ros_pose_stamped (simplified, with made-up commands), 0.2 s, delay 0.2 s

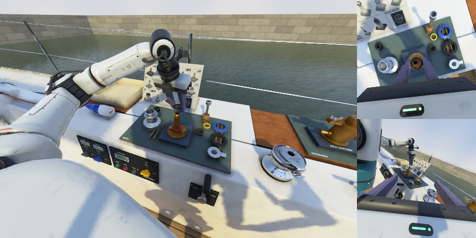R 258 -301 275, 49 87 -7, 86 -46 21, 128. L 509 286 195, 33 2 -94, 9 -100 1, 40. Base. Head 33 40. Camera 141 46 496, 64 41 -65, 54 -84 0
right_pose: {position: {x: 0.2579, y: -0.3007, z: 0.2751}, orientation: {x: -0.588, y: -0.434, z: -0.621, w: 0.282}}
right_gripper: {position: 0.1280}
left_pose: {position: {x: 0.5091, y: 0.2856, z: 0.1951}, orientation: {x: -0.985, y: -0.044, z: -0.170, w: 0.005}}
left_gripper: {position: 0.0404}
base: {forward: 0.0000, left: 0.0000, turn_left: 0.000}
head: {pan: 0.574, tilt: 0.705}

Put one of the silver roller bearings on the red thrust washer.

right_pose: {position: {x: 0.2581, y: -0.3009, z: 0.2750}, orientation: {x: -0.589, y: -0.434, z: -0.621, w: 0.282}}
left_pose: {position: {x: 0.5092, y: 0.2917, z: 0.1832}, orientation: {x: -0.984, y: -0.056, z: -0.168, w: 0.010}}
left_gripper: {position: 0.0345}
head: {pan: 0.572, tilt: 0.705}
